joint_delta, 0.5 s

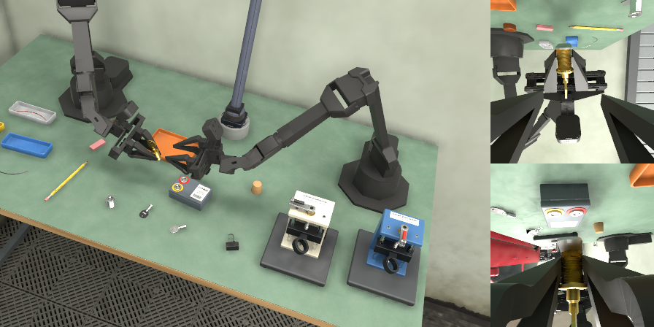R joints 33 7 132 97 51 -132, 305 -124 114, -1 92 -40, -100 1 3, 17. L joints 54 25 103 124 42 -142, 312 -69 153, 3 -98 -17, 100 2 6, 50. Camera 1203 338 1106, -69 -16 -71, -32 94 9

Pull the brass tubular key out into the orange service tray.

R500500500501500500490 L524526457529483513478
